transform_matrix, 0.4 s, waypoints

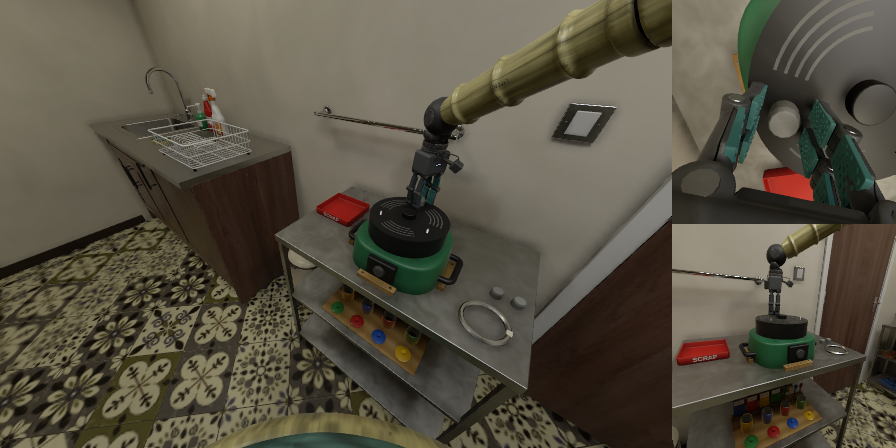R 768 -162 180, 0 1 -100, -55 83 0, 44. Camera 136 12 530, 79 11 -60, 14 -99 0
matrix: -0.832 -0.554 0.001 0.768 -0.554 0.832 0.007 -0.162 -0.005 0.005 -1.000 0.180; gripper: 0.044

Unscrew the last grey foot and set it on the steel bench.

matrix: -0.836 -0.548 0.001 0.768 -0.548 0.836 0.005 -0.162 -0.003 0.003 -1.000 0.180; gripper: 0.004
